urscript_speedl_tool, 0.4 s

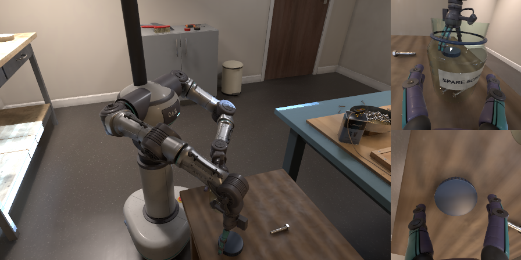R 85 605 421, 3 100 -3, 64 0 77, 83, tips 0 -50 96, 8 49 97, -8 49 97. L 73 592 589, -2 18 -98, -100 0 2, 83, tips 0 50 96, 8 -49 97, -8 -49 97. Camera 1293, -1 53 85, 100 2 0

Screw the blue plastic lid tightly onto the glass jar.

speedl(in_tool([0.003, 0.001, 0.039, 0.00, 0.00, 0.00]), a=5) # right
rq_move(0) # right
set_thumb([0.000, 0.000, 0.000]) # right
set_index([0.000, 0.000, 0.000]) # right
set_middle([0.000, 0.000, 0.000]) # right
speedl(in_tool([0.000, 0.000, 0.048, 0.00, 0.00, 0.00]), a=5) # left
rq_move(0) # left
set_thumb([0.000, 0.000, 0.000]) # left
set_index([0.000, 0.000, 0.000]) # left
set_middle([0.000, 0.000, 0.000]) # left
